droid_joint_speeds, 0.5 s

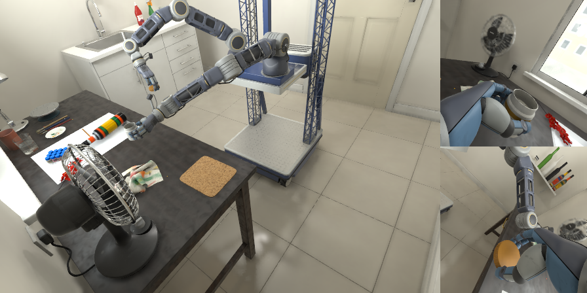R joints 38 48 22 71 21 71 -107, 743 -283 938, 0 0 -100, 22 98 0, 49, tips 12 10 104, 19 72 106, 4 71 105, -8 37 46. L joints -1 85 54 51 16 -43 18, 1010 -121 883, 76 -62 -21, -63 -77 0, 50, tips 10 -10 104, 17 -73 106, 3 -73 105, -10 -73 102. Torso joints 477. Camera 1367 811 1457, -53 -56 -64, -64 76 -14

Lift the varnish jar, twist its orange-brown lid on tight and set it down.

[-0.06, -0.16, 0.02, 0.36, 0.12, -0.36, 0.15, 0.57, 0.000, 0.000, 0.000, 0.000, 0.000, 0.000, 0.000, 0.000, 0.000, 0.000, 0.000, 0.000, 0.38, -0.19, 0.04, 1.10, -0.39, -0.40, 0.27, 0.56, 0.002, 0.000, -0.002, 0.000, 0.000, 0.000, 0.000, 0.000, 0.000, 0.000, 0.000, 0.000, -0.001]
